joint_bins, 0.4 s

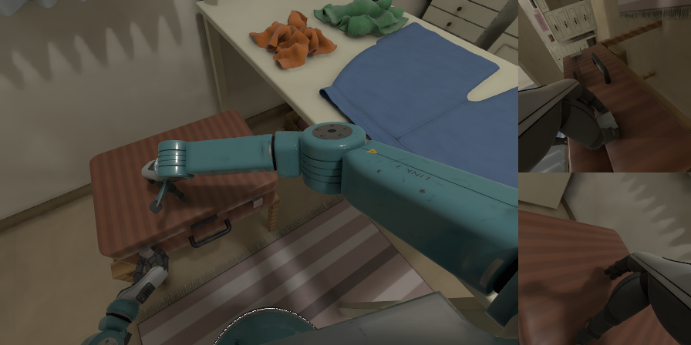R joints 83 -7 -92 64 41 -49 40, 574 162 591, 0 0 -100, 71 70 0, 96, tips 15 -12 123, 21 106 124, 4 106 125. L joints 21 54 -71 98 -91 -41 59, 438 252 482, 87 25 -42, -28 96 -1, 12, tips 15 -29 124, 18 -67 124, 6 -45 62. Torso joints 92. Base. Head -14 58. Camera 242 -17 1124, 51 -13 -85, -24 -97 0

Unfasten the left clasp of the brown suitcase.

124 126 127 122 126 133 127 255 128 128 128 128 128 128 128 128 128 128 128 128 128 128 128 128 0 128 128 128 128 128 128 128 128 128 128 128 128 128 128 128
